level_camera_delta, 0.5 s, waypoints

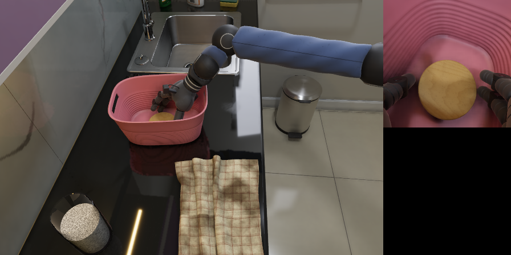R -155 727 673, -62 78 -10, -27 -9 96, 108, tips 0 -66 176, 15 65 178, -15 65 178. Camera 764, -5 75 66, 100 7 0

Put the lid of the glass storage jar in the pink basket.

R523349507500500500501t500499500i500500500m500499500
